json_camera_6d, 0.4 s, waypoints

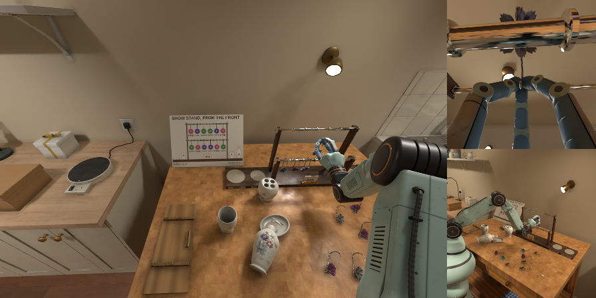R 469 -34 771, 1 -79 61, -83 -35 -44, 0, tips 0 -8 146, 8 4 146, -6 4 146. Base. Camera 684, 0 -79 -61
{"arm": {"position": [0.469, -0.034, 0.771], "rotation": [-0.565, 0.502, 0.655, -0.825, -0.355, -0.439], "gripper": 0.000, "thumb": [0.000, -0.008, 0.146], "index": [0.008, 0.004, 0.146], "middle": [-0.006, 0.004, 0.146]}, "base": [0.000, 0.000, 0.000]}

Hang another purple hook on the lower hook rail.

{"arm": {"position": [0.469, 0.012, 0.784], "rotation": [-0.564, 0.503, 0.655, -0.825, -0.356, -0.438], "gripper": 0.000, "thumb": [0.000, -0.005, 0.145], "index": [0.003, 0.002, 0.144], "middle": [-0.003, 0.003, 0.144]}, "base": [0.000, 0.000, 0.000]}
